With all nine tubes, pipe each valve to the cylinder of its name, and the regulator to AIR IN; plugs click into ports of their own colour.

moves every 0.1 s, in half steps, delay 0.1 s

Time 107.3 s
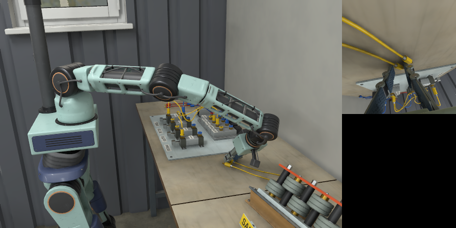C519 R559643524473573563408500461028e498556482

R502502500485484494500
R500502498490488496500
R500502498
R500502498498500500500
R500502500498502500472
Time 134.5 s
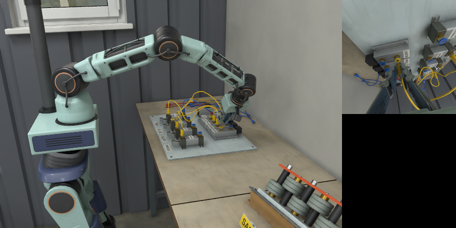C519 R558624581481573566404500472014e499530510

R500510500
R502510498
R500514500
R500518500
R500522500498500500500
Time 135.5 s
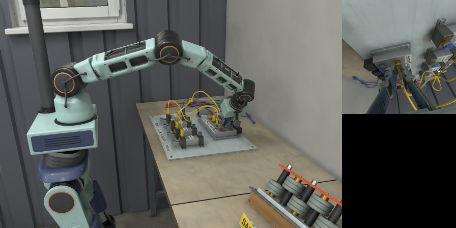C519 R558629581481573566404501472014e501534511

R498550500
R498548500
R498532500492500501500
R500514500496500501500
R500504502498500502500
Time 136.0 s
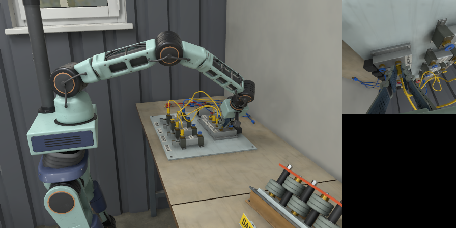C519 R558629581481572566404501472014e501535511

R500496502
R500494502
hold
hold
R500498500502500500515
R498500500
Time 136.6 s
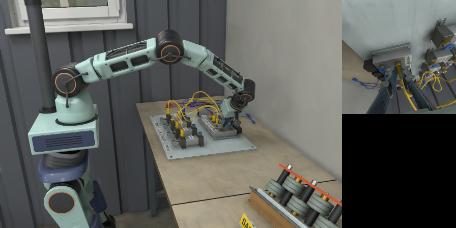C519 R558629581481573565404500472014e500533511

hold
R500498498
R502486486e498498486
R507470471
R513454456
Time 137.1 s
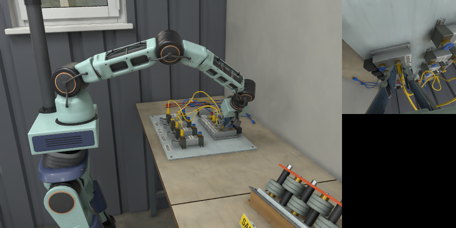C519 R558628581480573566404500472025e500533510

R516444448
R517436442
R517434444
R513430454
R510426465
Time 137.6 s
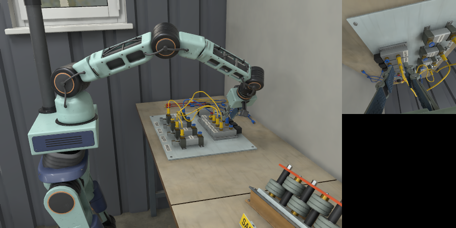C519 R562613567481573566404500472029e497526504

R505428481
R503440492
R502466500
R500490502
R500500500
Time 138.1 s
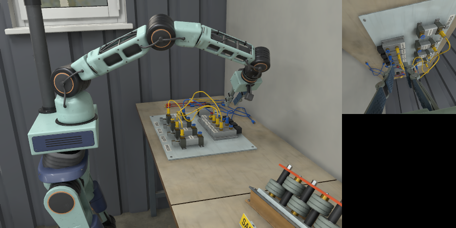C519 R564596562481573566404500472029e494520503

R500500500
R500500498
R496500487
R494500477
R495500481
hold
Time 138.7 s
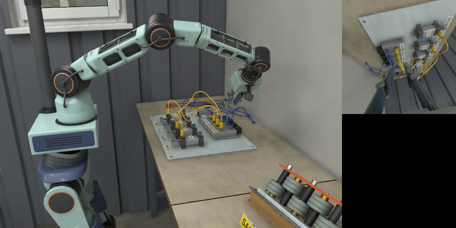C519 R563596559481573566404500472029e494519502

hold
hold
hold
B502502500
B504506500
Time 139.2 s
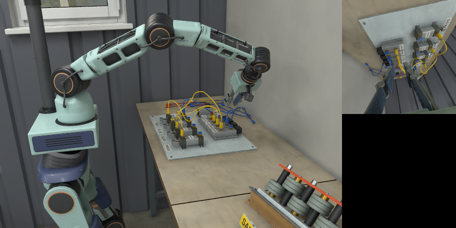C519 R563596558480573566404500472029e494519501

B505511500
B507515500
B509518500
B512522500
B514525500
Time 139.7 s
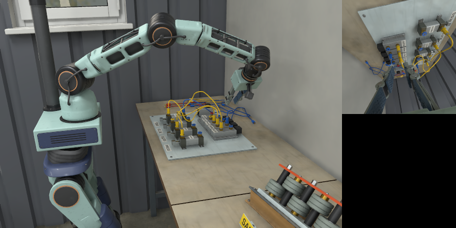C519 R565596566480573566404500472029e495519508

B515528500
B516531500
B517534500
B518536500
B519537500
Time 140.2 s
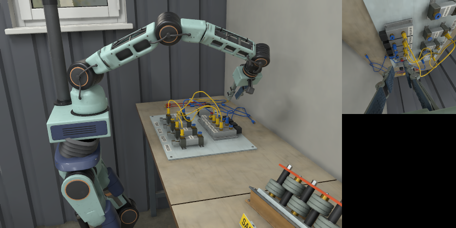C519 R570596584480573566404500472029e500519525

B520537499
B521538499
B521539500
B520538500
B519537500
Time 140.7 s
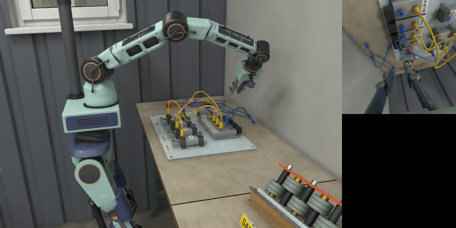C519 R577596606480573566404500472029e507519547

B518535500
B518534500
B517532500
B515529500
B513527500
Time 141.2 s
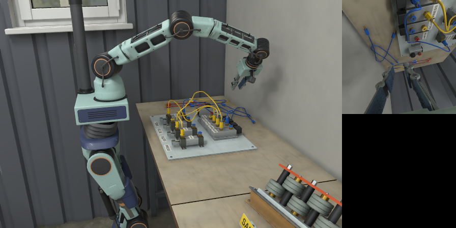C519 R582596627480573566404500472029e512519568

B512523500
B510519500
B509516500
B506512500
B504508500
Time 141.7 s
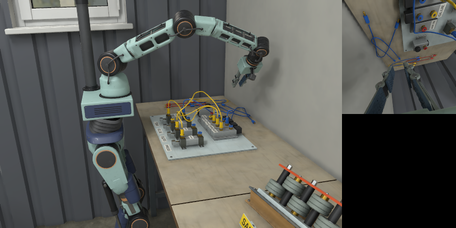C519 R585596638480573566404500472029e516519581

hold
hold
hold
hold
hold
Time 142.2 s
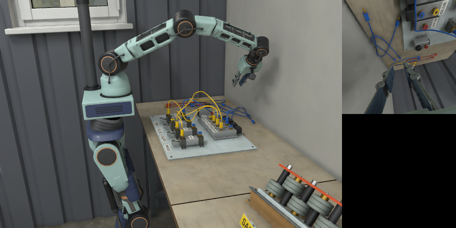C519 R586596640481573566404500472029e516519583

R494512497488510498500
R489524494475520494500
R483534493463528492500
R481544491456534495500
R481552491452538498500
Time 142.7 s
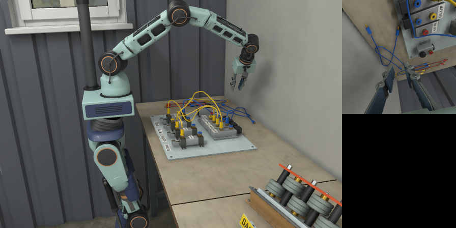C519 R583602639493585552401499488029e511509587

R483554491449540500500
R487554494451538502500
R488556496455534505500
R492556499467524505500
R496548499479514503500
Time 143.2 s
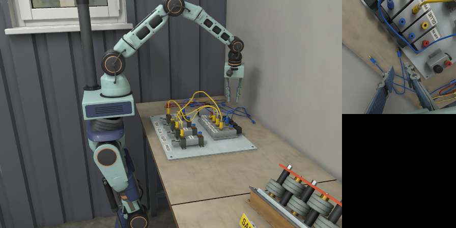C519 R579617637503599513402500522029e505501609

R498526498489508502500
R500508500
R500500500
hold
hold
hold
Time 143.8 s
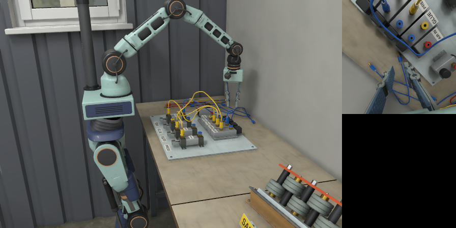C519 R579622637502600507404500527029e506505616

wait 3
R500522502
R499546504
R501566506500498500500
R501568506
R501562504
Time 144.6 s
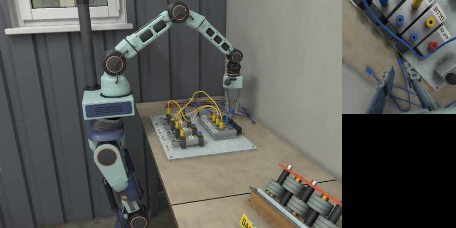C519 R579632638501600507403500526029e509509617

R501550504
R500538502
R500526502
hold
R500514500498500500472
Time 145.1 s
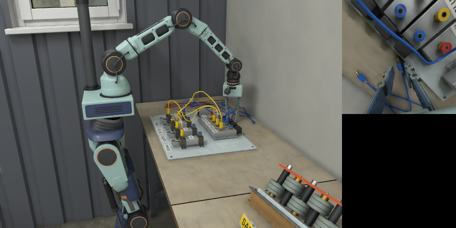C519 R579642638502600507403500526029e513516618

hold
hold
hold
hold
hold
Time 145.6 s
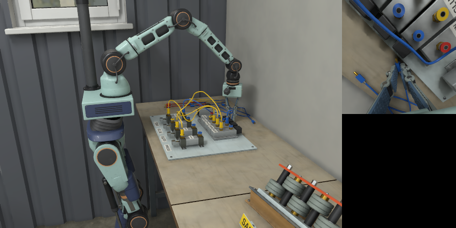C519 R579642639501600506403500526011e513516619

hold
hold
hold
hold
R508502501500490498500
R513494506500480498500
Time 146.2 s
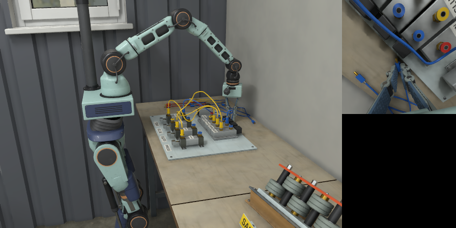C519 R579642639501600506403500525011e513516619

R511504508500472502500
R515498519502466500500
R511500522500464498500e509514491
R511500520500466498500
R508500511500480500500
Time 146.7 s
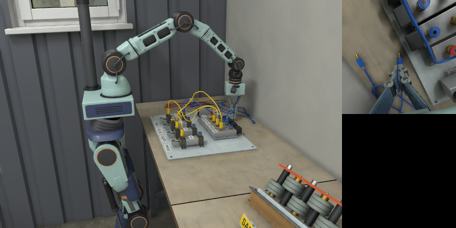C519 R582641643500600505400501497000e515519618

R503500505
hold
hold
R501472492506494501528
R503440482512490502500
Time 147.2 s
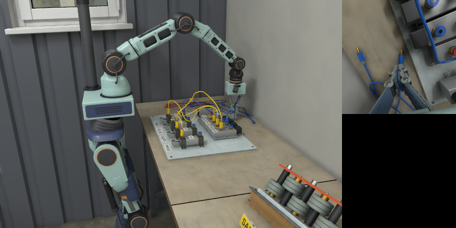C519 R583641644500600506400500491000e515520618

R503410470518486503500
R504398464522480503500
R505400454523478506500
R507414440525478508500
R508454424525478508500
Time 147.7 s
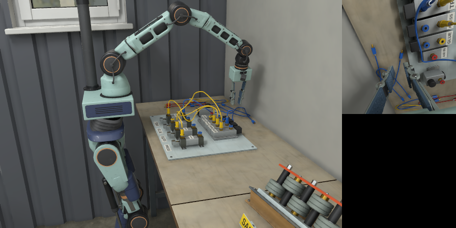C519 R584616634494597523403500475028e512510602

R509498416525476508500
R508530426521480509500
R506540446517486509500
R502530472
R500512490502498500500
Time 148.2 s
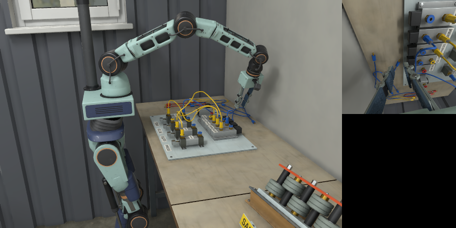C519 R586618616482591538409500459028e517520584

hold
hold
R497482518488510496500
R492464537475522492500
R489452557463532488500
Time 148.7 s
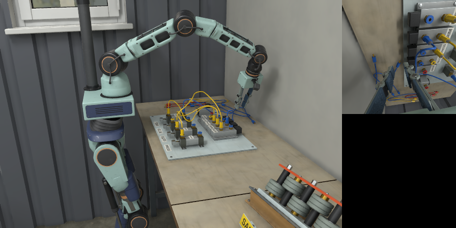C519 R586617618486593535407500463028e516519585

R487458567455540489500
R488476575449544492500e462456624
R488498579448544496500
R491528569450540498500
R493552556453538501500
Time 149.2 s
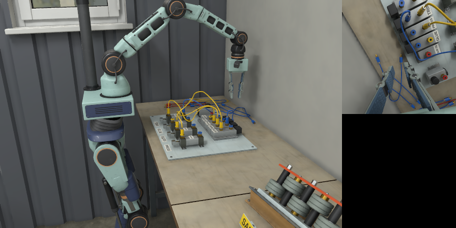C519 R582610637499600495400499500028e506504613

R496562536467528501500
R499554516482516501500
R498532502492508501500
hold
hold
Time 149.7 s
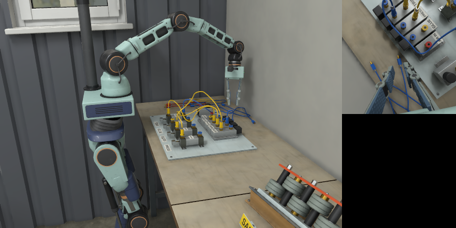C519 R581623643495596474402500519028e510520632

hold
R501522494
R498544488
R497560483
R497562483
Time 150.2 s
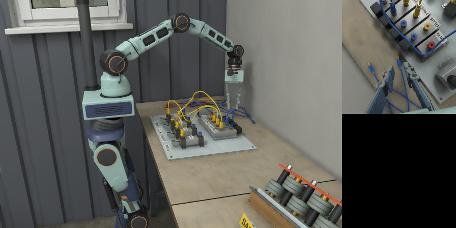C519 R581629642495597474402500518028e511521632

R497560483502500500500
R498548488
R497536491
R498524498
R500512500
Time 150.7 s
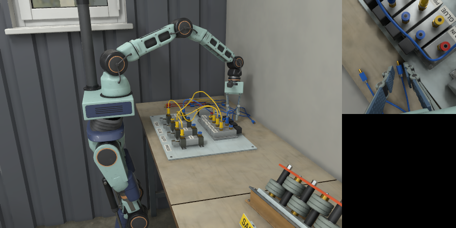C519 R580642638495597475402499518028e514527632

R500504500
hold
R500502500500500500472
hold
hold
R500500500
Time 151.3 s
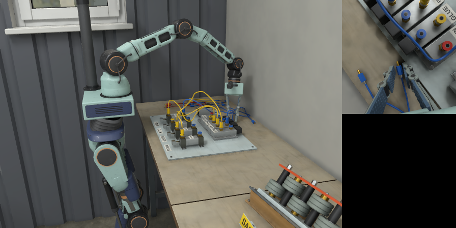C519 R580643638495597475402499518018e514528632

hold
hold
hold
hold
R502488502500492500500
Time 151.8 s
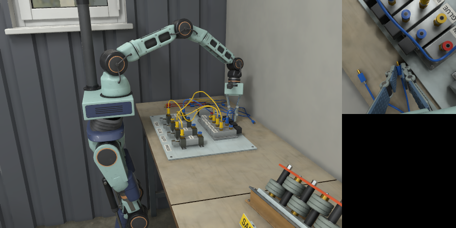C519 R580643638495597475402500518014e514528632

R503478507500482498500
R506480513498472498500
R509490518498466500500
R511498518500464502500
R513500518500464500500
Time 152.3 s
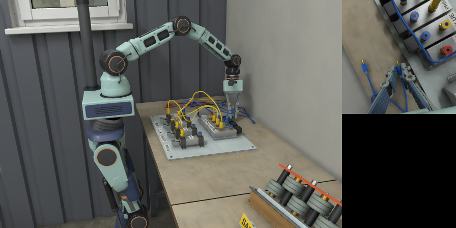C519 R581640641501597474400500499014e512525633

R510508514500470500500
R506516513500478500500
R505520507500488500500
R502520502500494500510
R500512500500498500506
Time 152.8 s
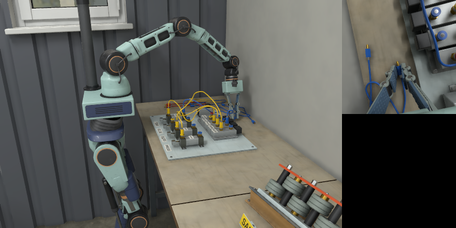C519 R584642644506596474403500476014e512526634

hold
hold
R500502500498500500500
R500502502486500496500
R499500504473500494500
